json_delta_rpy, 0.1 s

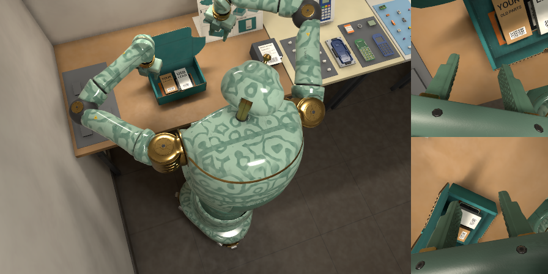R 544 -108 1047, 3 -2 -100, -73 -68 -1, 48. L 485 210 986, 15 -1 -99, -55 -83 -7, 50. Base. Camera -213 252 2046, 32 -15 -93, -32 -95 4

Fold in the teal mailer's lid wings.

{"right": {"position": {"x": 3.9, "y": 5.1, "z": 1.5}, "rotation": {"roll": 0.2, "pitch": 0.4, "yaw": -4.0}, "grip": 0.41}, "left": {"position": {"x": 1.7, "y": 6.4, "z": 6.7}, "rotation": {"roll": 0.0, "pitch": 0.5, "yaw": -4.0}}}
